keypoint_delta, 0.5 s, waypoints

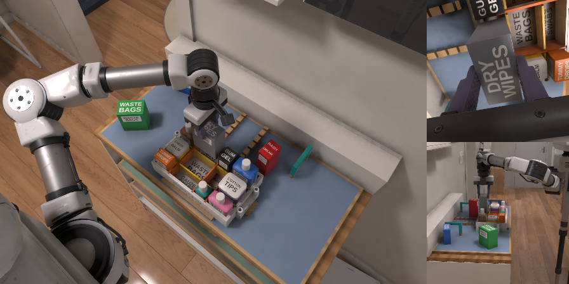R -34 713 464, 0 100 0, -63 0 -77, 44. Base. Camera 908, -2 86 51, 100 3 0

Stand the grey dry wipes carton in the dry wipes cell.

R500516500497500496503500504 B500500500
